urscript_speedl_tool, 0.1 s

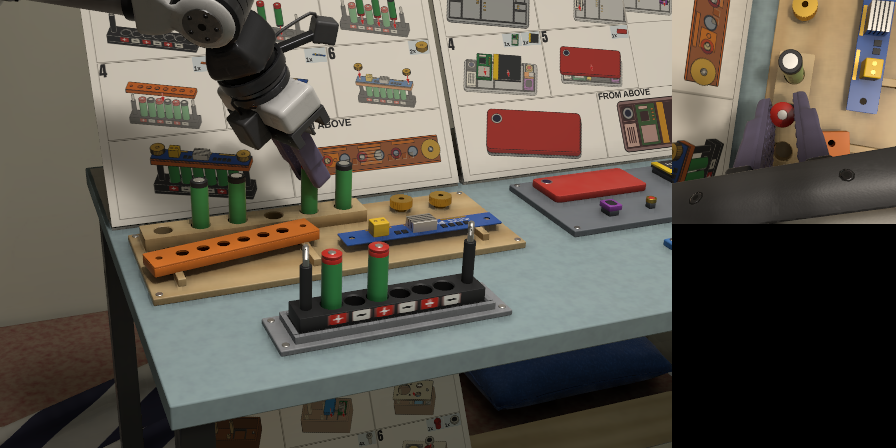R -23 369 957, 39 86 33, 64 0 -76, 17. Base. Camera 438, 1 41 91, 100 -1 0

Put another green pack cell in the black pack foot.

speedl(in_tool([0.091, 0.017, -0.152, -0.02, 0.00, 0.04]), a=5)
rq_move(255)
set_base([0.000, 0.000, 0.00])
